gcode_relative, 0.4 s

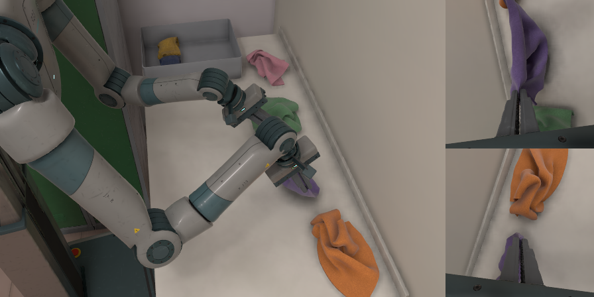R 662 -253 136, 42 6 -91, -90 -13 -42, 5. L 672 -35 139, 69 -15 -71, -69 15 -71, 4. Base. Camera 258 -855 1029, 20 65 -73, 95 -30 -1

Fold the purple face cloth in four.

T1 G91 G1 X0.0 Y0.4 Z0.1 A0.0 B0.0 C0.0 S6.5
T2 G91 G1 X0.0 Y0.4 Z-0.2 A0.0 B0.0 C0.0 S0.8
